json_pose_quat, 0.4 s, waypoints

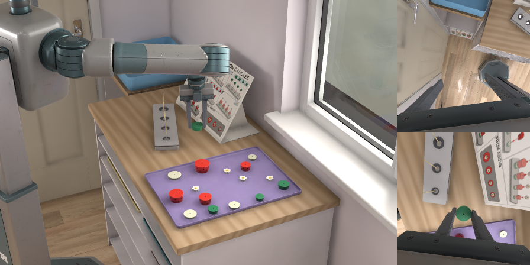R 582 -264 109, 0 0 -100, 75 -66 0, 46. L 385 546 434, 0 0 -100, 0 -100 0, 128. Base. Camera -868 -1659 1238, 63 60 -50, 69 -73 -1
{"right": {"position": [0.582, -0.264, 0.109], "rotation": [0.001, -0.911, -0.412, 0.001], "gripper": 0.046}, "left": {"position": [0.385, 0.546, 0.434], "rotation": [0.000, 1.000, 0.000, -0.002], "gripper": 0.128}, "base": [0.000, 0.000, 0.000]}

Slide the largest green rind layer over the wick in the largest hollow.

{"right": {"position": [0.636, -0.101, 0.139], "rotation": [0.002, -0.911, -0.413, -0.003], "gripper": 0.040}, "left": {"position": [0.385, 0.546, 0.435], "rotation": [0.001, 1.000, 0.000, -0.001]}}
